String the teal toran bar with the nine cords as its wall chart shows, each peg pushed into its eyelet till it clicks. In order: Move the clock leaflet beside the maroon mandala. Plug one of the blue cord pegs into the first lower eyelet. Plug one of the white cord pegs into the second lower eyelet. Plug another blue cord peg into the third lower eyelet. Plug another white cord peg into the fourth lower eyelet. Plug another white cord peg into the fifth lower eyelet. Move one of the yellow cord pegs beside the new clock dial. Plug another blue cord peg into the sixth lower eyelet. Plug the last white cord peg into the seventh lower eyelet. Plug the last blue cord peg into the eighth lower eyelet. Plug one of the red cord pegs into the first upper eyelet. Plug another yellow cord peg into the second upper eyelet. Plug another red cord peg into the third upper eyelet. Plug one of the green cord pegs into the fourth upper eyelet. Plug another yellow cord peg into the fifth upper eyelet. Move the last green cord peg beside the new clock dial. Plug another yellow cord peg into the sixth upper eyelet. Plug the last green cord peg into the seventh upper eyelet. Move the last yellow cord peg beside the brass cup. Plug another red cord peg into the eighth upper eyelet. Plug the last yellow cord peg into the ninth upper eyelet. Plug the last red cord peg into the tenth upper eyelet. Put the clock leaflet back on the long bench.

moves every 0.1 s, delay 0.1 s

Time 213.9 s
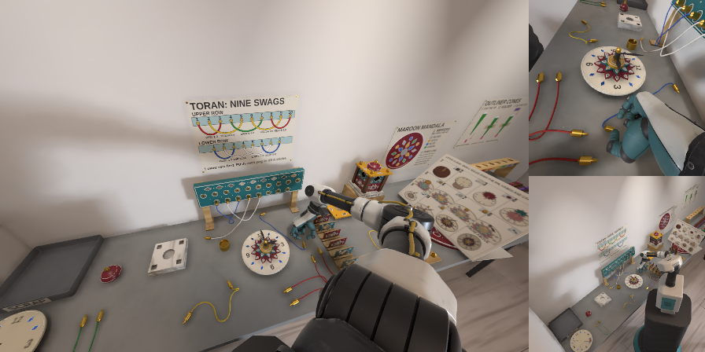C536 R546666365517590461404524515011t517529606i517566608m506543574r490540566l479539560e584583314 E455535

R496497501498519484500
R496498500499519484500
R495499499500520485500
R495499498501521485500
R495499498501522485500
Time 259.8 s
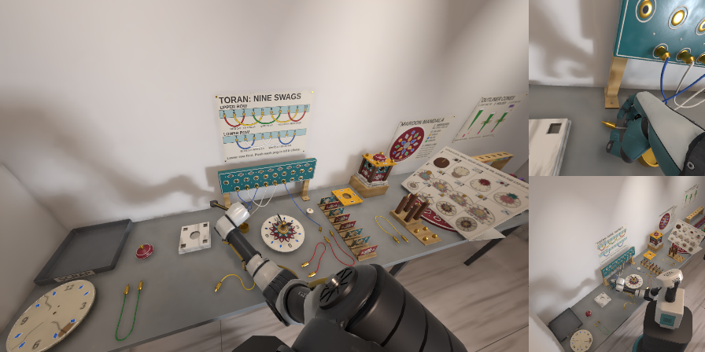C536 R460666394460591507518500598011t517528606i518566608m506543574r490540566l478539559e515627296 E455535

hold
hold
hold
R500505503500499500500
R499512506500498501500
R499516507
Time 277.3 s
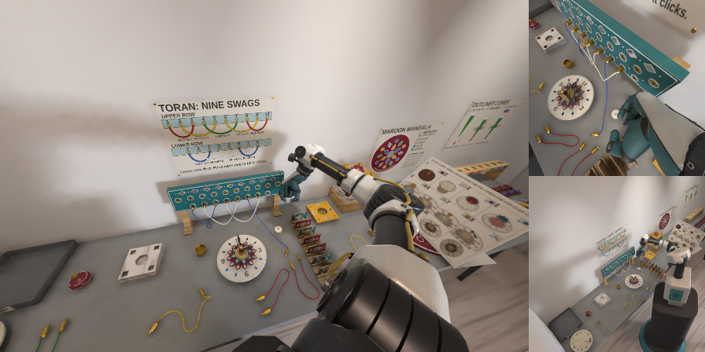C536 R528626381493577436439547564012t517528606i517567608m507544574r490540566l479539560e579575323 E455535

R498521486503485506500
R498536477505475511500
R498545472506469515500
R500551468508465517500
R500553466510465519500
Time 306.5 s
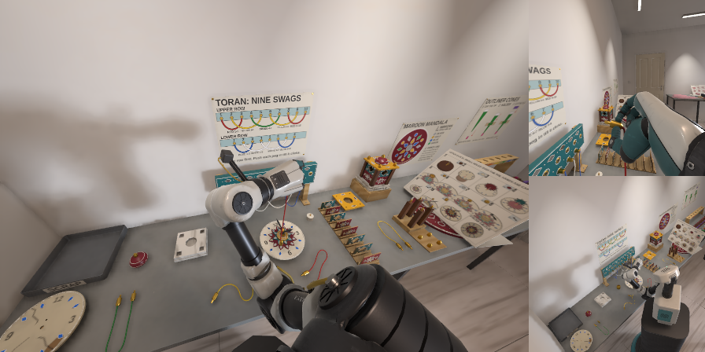C535 R521570355530555578584446506001t517534606i518557608m506545563r490543556l478542551e512628294 E455535

B514542500
B511532500
B507520499
B503508500
hold
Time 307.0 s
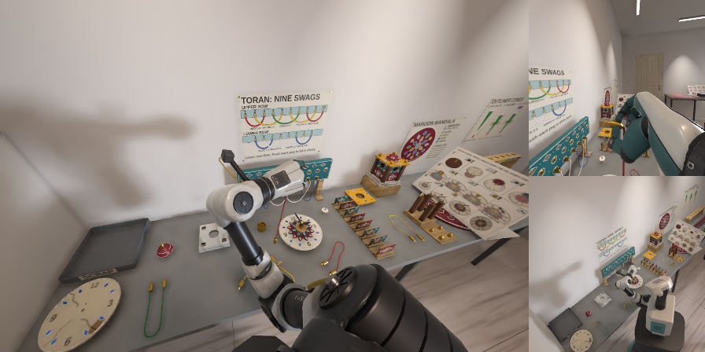C535 R522569356530555578584446505001t517534606i518557608m506545563r490543556l478542551e514628295 E455535

hold
hold
hold
hold
hold
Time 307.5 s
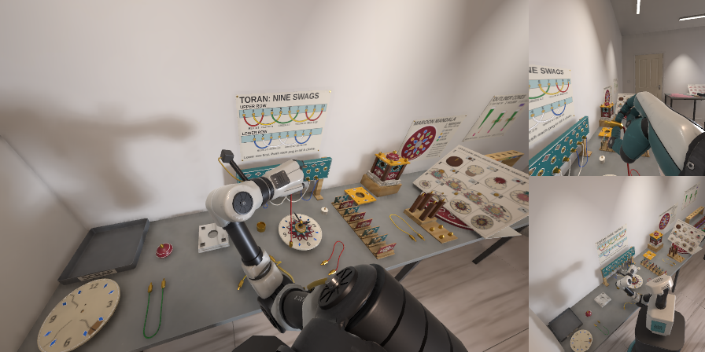C536 R521570355530555578584447506001t517534606i518557608m506545563r490543556l478542551e511628293 E455535

hold
hold
hold
hold
hold
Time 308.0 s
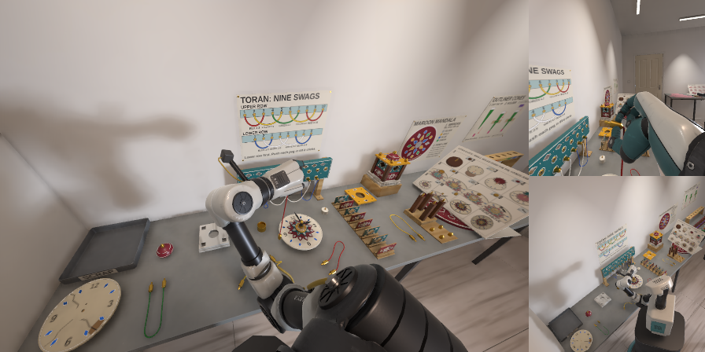C536 R521570355530555578584447506001t517534606i518557608m506545563r490543556l478542551e512628294 E455535

hold
hold
hold
hold
hold
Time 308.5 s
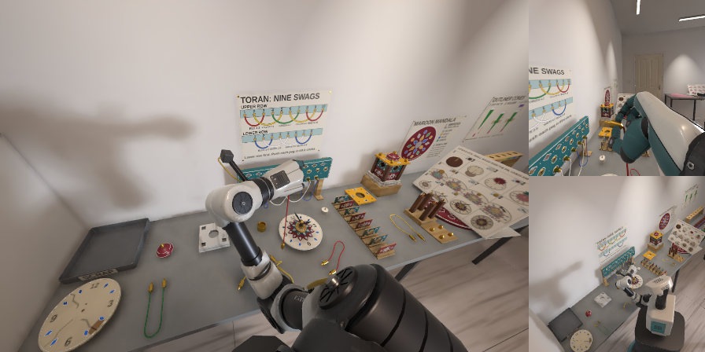C535 R521570355530555578584447506001t517534606i518557608m506545563r490543556l478542551e512628294 E455535

hold
hold
hold
hold
hold
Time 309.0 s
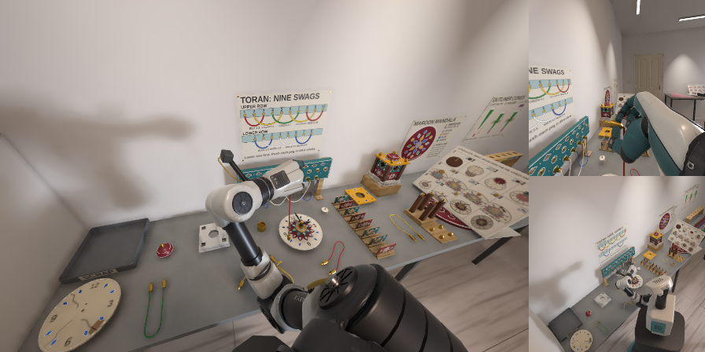C535 R521570355530555578584447506001t517534606i518557608m506545563r490543556l478542551e512628294 E455535

hold
hold
hold
R497501500501497499500
R494504501502493497500
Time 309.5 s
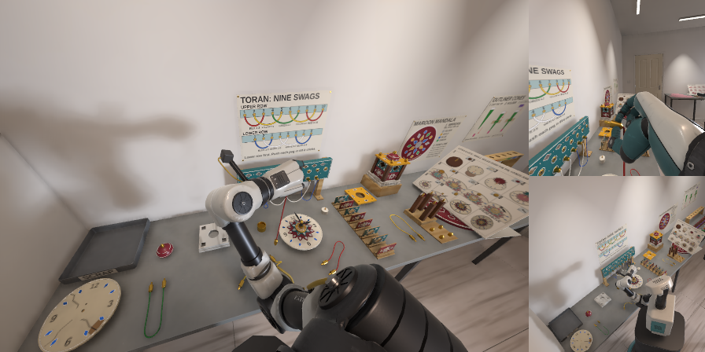C535 R521570355530555578584447506001t517534606i518557608m506545563r490543556l478542551e512628294 E455535

R490507503503489495500
R489508505504486492500
R487509507506484491500
R485509509506481489500
R481509508508478489500
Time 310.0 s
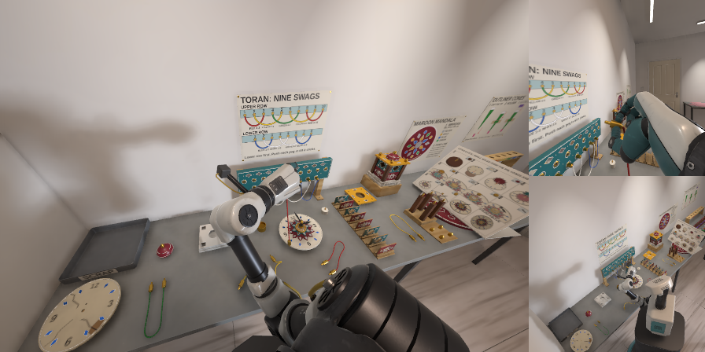C535 R517573358520549585577438517001t517534606i518557608m506545563r490543556l478542551e518633284 E455535

R477510506509474489500
R470512500511470490500
R464514495512466491500
R460515489511465494500
R458516485509465496500
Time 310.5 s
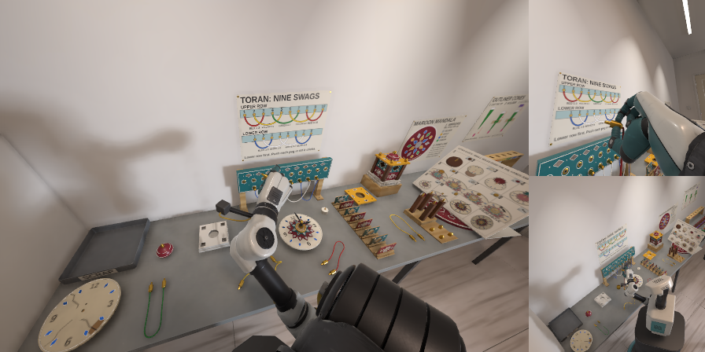C535 R504578361488534593553423535001t517534606i518557608m506545563r490543556l478542551e541635270 E455535

R460517483506468497500
R464518481503470497500
R468518480501473497500
R472517481500475497500
R476515484500480498500
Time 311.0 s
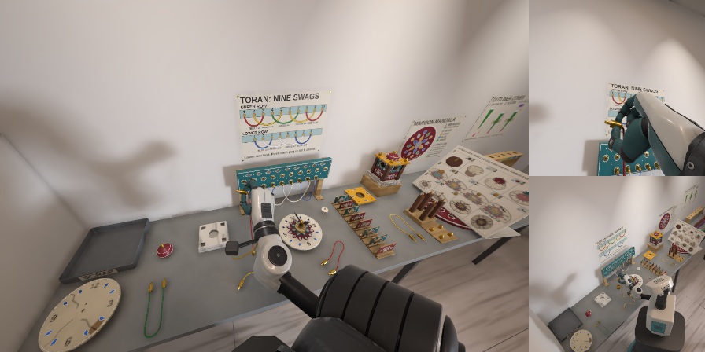C535 R485587353445528579527417548001t517534606i518557608m506545563r490543556l478542551e565628266 E455535

R481513488499485500500
R487514499497492502500
R493518511495499503500
R499518523492506507500
R504515531489512511500
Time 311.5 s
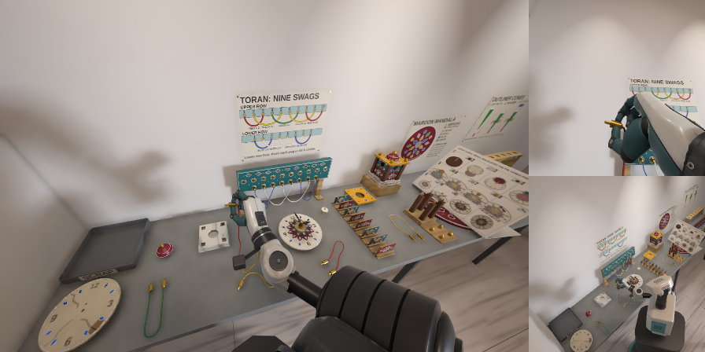C535 R477595350430530565517419555001t517534606i518557608m506545563r490543556l478542551e572624269 E455535

R507510536486518516500
R509507538483522520500
R509506538481525524500
R508505537480526524500
R508505538479528521500
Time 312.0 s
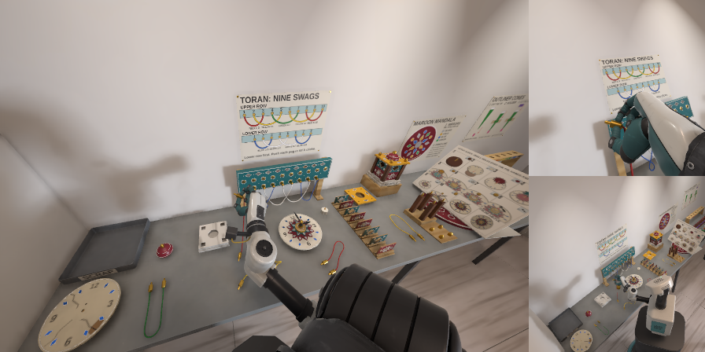C535 R481601367442528577554442562001t517534606i518557608m506545563r490543556l478542551e549634266 E455535

R508506540476530518500
R509510544474531512500
R510512547471530506500
R511512549469527501500
R511511547469523498500
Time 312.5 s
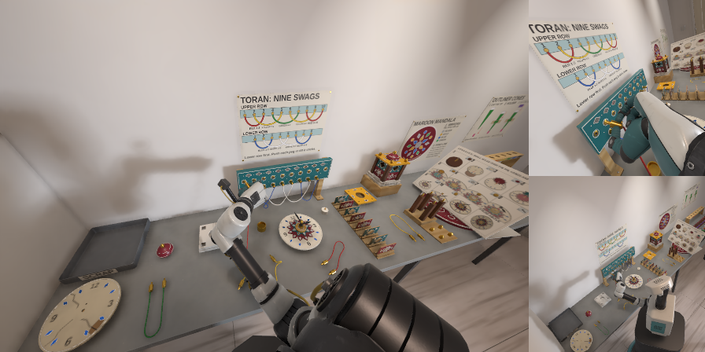C535 R488606387471547584589482541001t517534606i518556608m506545563r490543556l478542551e520633285 E455535

R510509539473517498500
R507508529477512499500
R502509515483506500500
R495511504488503500500
R487517493491499501500
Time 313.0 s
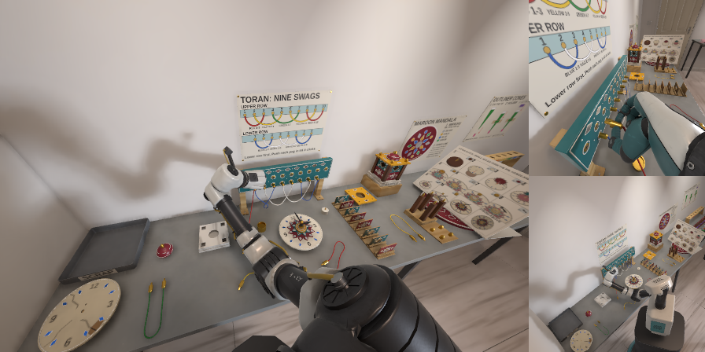C536 R492613403491578562598494521001t517534606i518556608m506545563r490543556l478542551e508618308 E455535

R481521487492498502500
R481521488493497502500
R484517493494498501500
R488509504496498501500
R491504511
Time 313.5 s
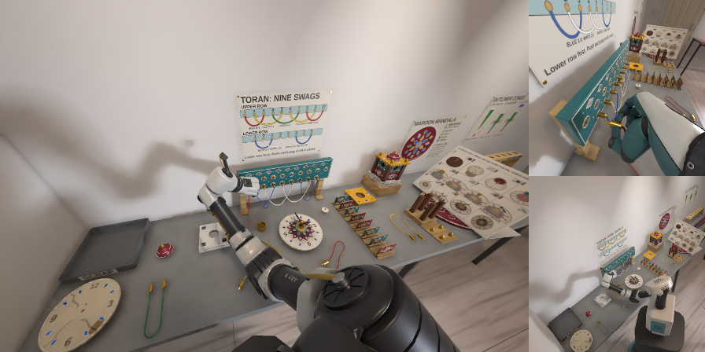C536 R485623400488585551597499524001t517534606i518557608m506545563r490543556l478542551e503617307 E455535

R495500510
hold
hold
hold
hold
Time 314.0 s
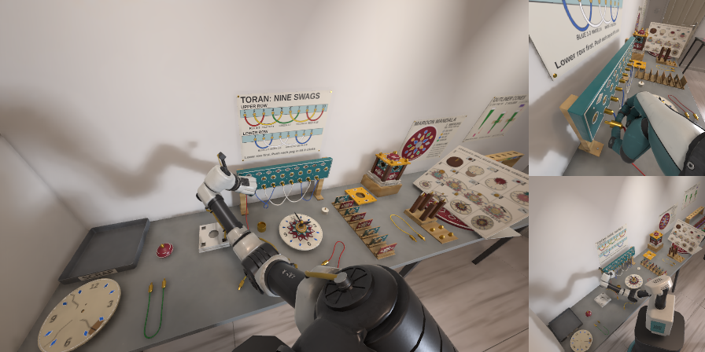C536 R483625403487586550597500525001t517534606i518557608m506545563r490543556l478542551e501615309 E455535

hold
R500498499
hold
R500497499
Rt501509496i502490493
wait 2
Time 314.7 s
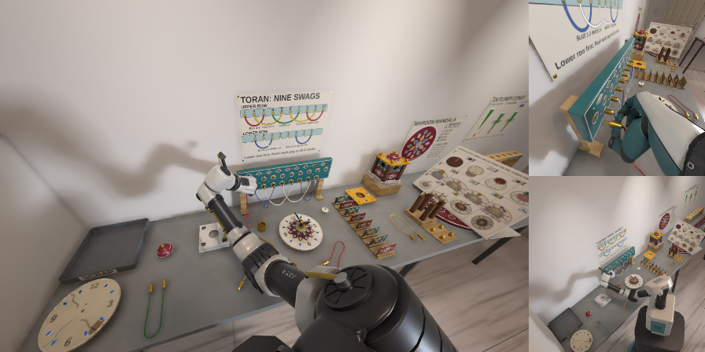C536 R483624403487586550597500525001t517534606i518556608m506545563r490543556l478542551e501615309 E455535

R499498502501503500500
R498497506501505500500
R497497508501505500500
R497498507500503500500
R498498505
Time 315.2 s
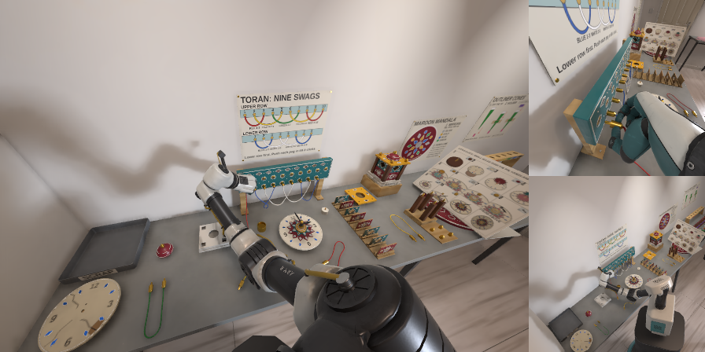C536 R482624406490585551598500520001t517534606i518556608m506545563r490543556l478542551e499612311 E455535

R499498504
R499498504
R499497504
R499497503
R499498502
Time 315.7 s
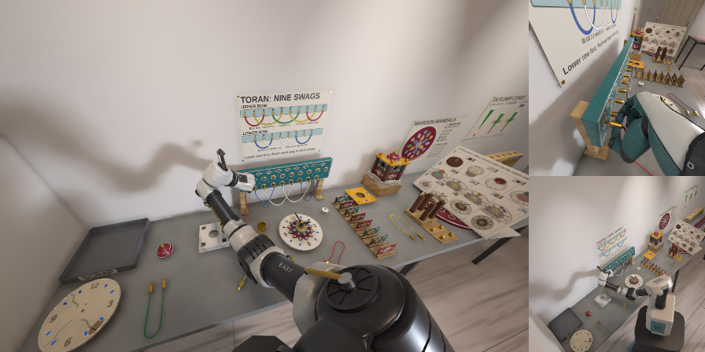C536 R481624409490586551598500519001t517534606i518557608m506545563r490543556l478542551e498610313 E455535

R499498502
hold
hold
R500498498
R502498494
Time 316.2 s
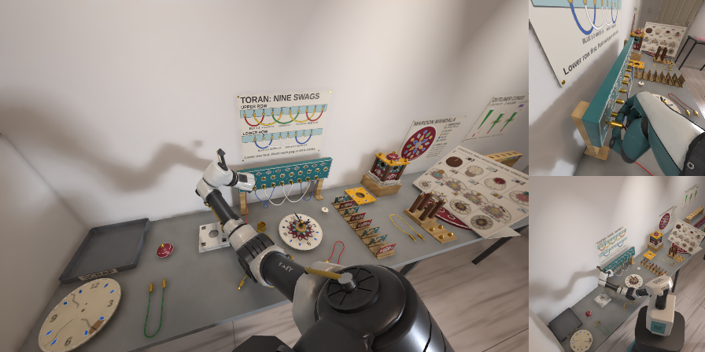C535 R481624409490586551598500519001t516534606i518557608m506545563r490543556l478542551e497609314 E455535

R503498490
R503498488
hold
hold
R500498498
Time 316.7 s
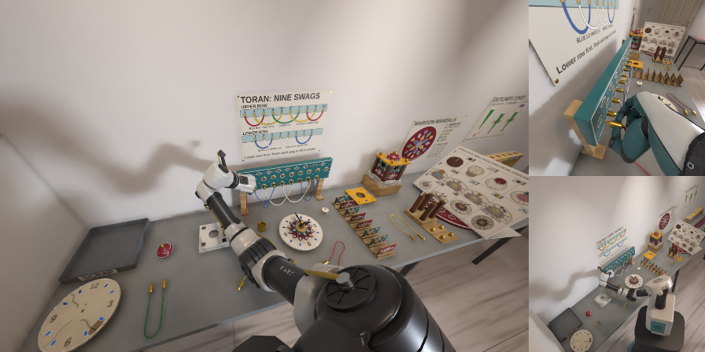C536 R482624406490585551598500519001t517534606i518557608m506545563r490543556l478542551e499612311 E455535

hold
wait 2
R499499501501501500500
R498500503
R498500504
R498499503
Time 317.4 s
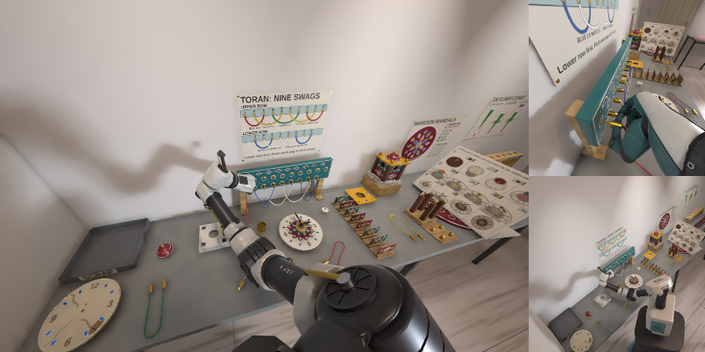C536 R482625407491585552598500518001t517534606i519557608m506545563r490543556l478542551e499611311 E455535

R499497503
R499497504
R499498504
R499498503500500501500
hold
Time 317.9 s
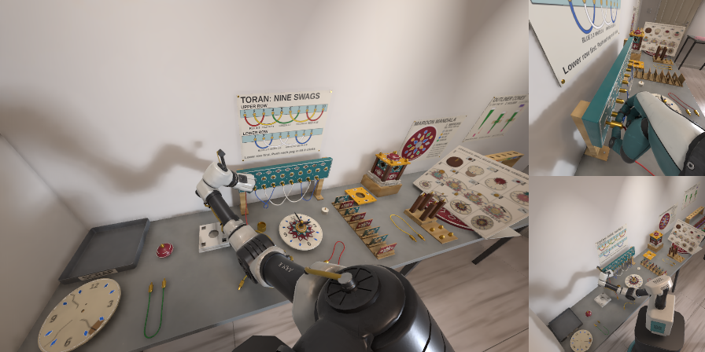C536 R481625409491585551598500518001t517534606i518557608m506545563r490543556l478542551e498610313 E455535

hold
hold
R499498501
R499498502
R499497502
hold
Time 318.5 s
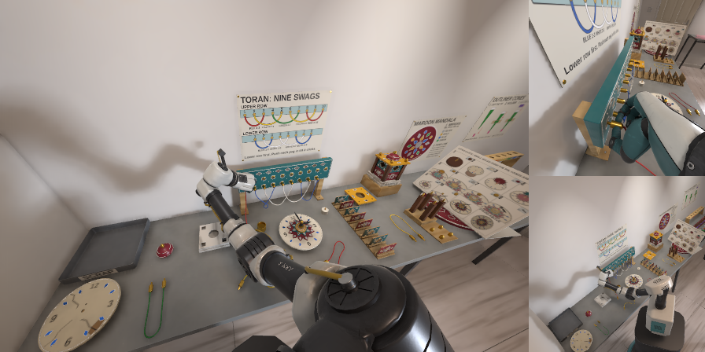C536 R481625410490585551598500518001t517534606i518557608m506545563r490543556l478542551e497609314 E455535

hold
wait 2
R500498499t502507497i501493496
R500498498t501502499i501497499
R500499497t500499500i500501500
R501499496t500496500i500503500
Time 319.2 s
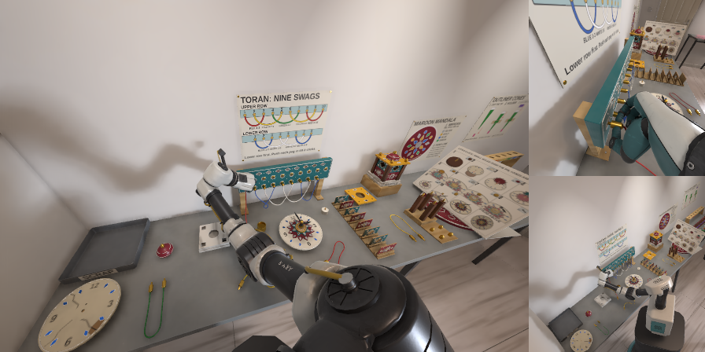C536 R481625410490585551598501518001t516534606i518557608m506545563r490543556l478542551e497609314 E455535

R502499492
R503500486
R503501484t500501500i499502500m500499502r500499502l500499501
R503502485t501502500m500499506r500498503l501498503
R502501490m500498507r500498507l501498506
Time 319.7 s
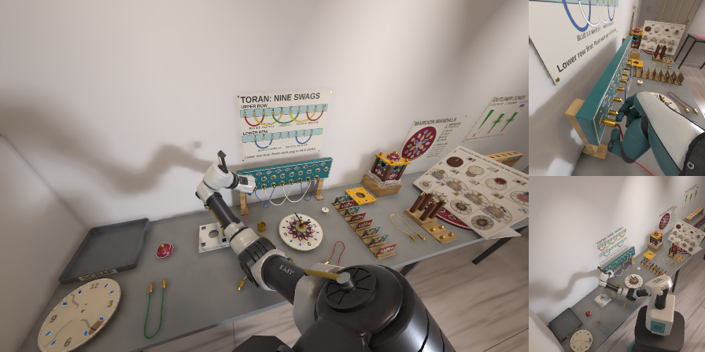C536 R482625406490585552598501518007t516530606i518560608m506544563r490543556l478542551e499612311 E455535

Ri500501500m500499507r500499504l500500504
Rm500500505l500499503
Rm500501504r500500502l500500502
hold
Rt500505500i500495500r500499504l501500503
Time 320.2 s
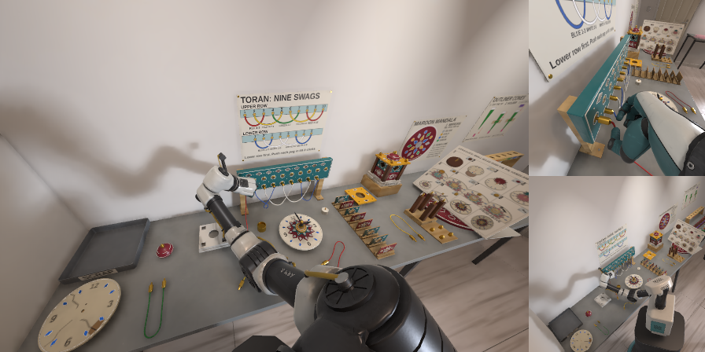C536 R482626404490585551598501518005t517532606i518562608m506543573r490541562l478539557e500614309 E455535

hold
R500498499i501495500
Ri501494499
hold
Rt500496500i500495499
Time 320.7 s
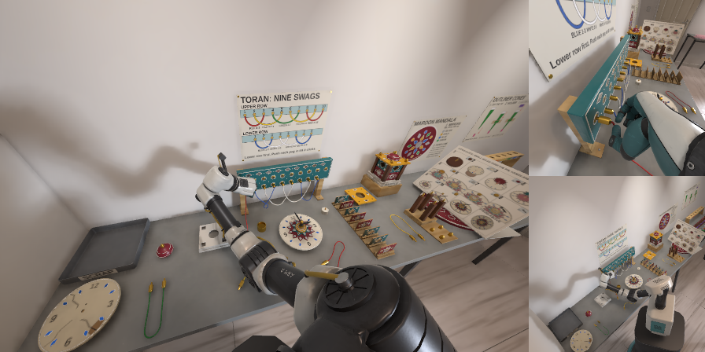C536 R482626404490585551598501518000t517537606i519556608m506543574r490540566l479539560e500614310 E455535

Rt500500499i500498499l500500499
Rt500503500i500498500l500499500
Rt500504500
R500498499t500504501
R499497501t500504500i500497499
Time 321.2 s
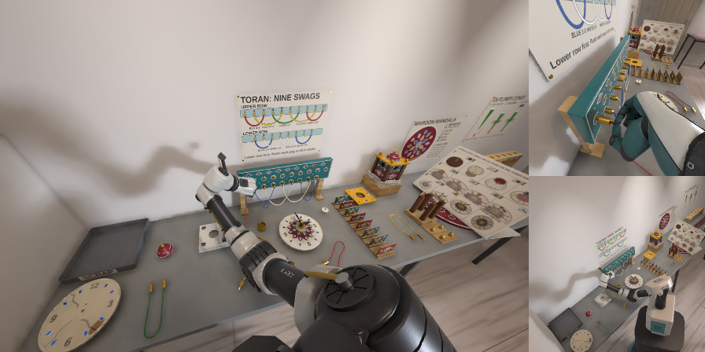C536 R482626404490585551598501518000t517538606i519552608m506543574r490540566l479539560e500614310 E455535

R498497504t500504500i501496499l500501500
R498496506t501505500i501495499
R498497508
R498496508t501503498i501497498
R498498507t501508494i501492494m500500498r500500497l500500498
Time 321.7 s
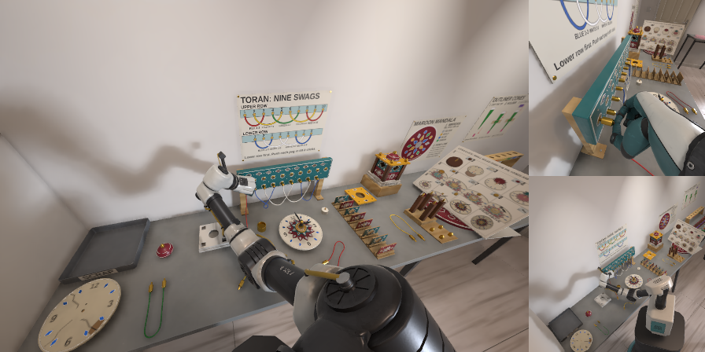C535 R482626407490585551598500518000t517541608i519552609m506543574r490540566l479539560e499612312 E455535

R498498506t502512491i502488491m500500497l501500497
Rt502513492m500500497r500500497
R497496503501500500500m500500497r500500497l501501497
Ri501489493m500500497r500500497
Rm500500497r500500497l500500498
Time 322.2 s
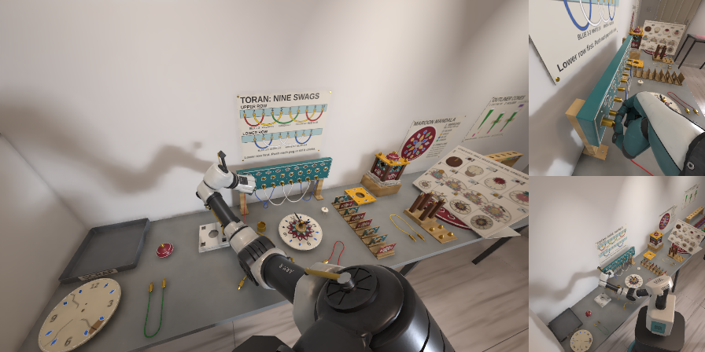C535 R482626408490585551598500518000t515543606i520550607m506543570r490540563l479540557e498611312 E455535

Rm500500497r500500497l500500498
Rm500500497l500500498
Rm500500497r500501497l500501498
Rm500500497l500501498
Rl500501498
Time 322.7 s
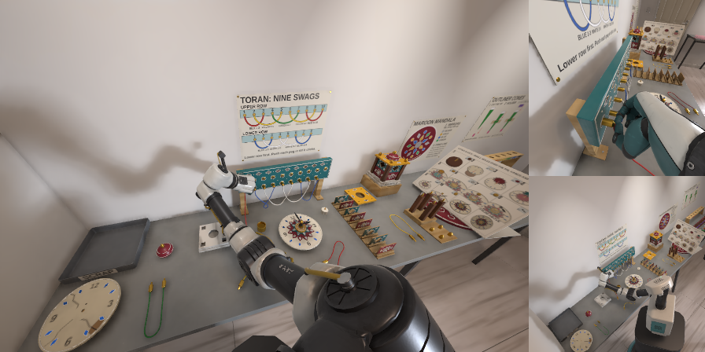C535 R482626408490585552598500518000t514543606i520550608m506544566r490540558l479540553e498611312 E455535

Rm500501498r499501499
Rl500501499
Rm500501499r500501499
Rr500502499
Rt505510494r500501500
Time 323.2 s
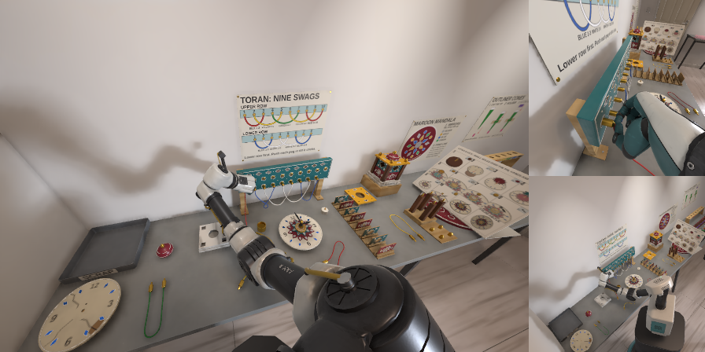C535 R482626408490585552598500518000t514543606i520550608m506545563r490542556l478542551e498611312 E455535

R499498499t504505496i501495495m500500502r500500502l500499501
R500498498t503494501i499506499m500499506r500498506l501499503
R501499497t502488500i498514500m500497509l501498507
R501497496t503485502i498515501m500499509r500499507l501498506
R502491491500499500500t503485502i499510501
